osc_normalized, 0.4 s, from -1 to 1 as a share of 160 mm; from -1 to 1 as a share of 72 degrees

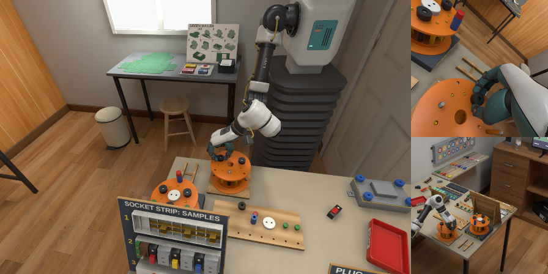R 430 -392 111, 0 0 -100, -11 -99 0, 19, tips 12 30 124, 24 63 124, 7 65 125, -10 43 56, -22 42 51. Base. Camera 978 -398 685, -76 -6 -65, -5 100 -4

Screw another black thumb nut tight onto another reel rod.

[-0.008, -0.002, 0.007, 0.003, 0.003, 0.008, 0.92, -0.004, -0.049, 0.021, 0.002, 0.015, 0.006, 0.002, 0.023, 0.009, 0.000, 0.000, 0.000, 0.000, 0.000, 0.000, 0.000, 0.000, 0.000]
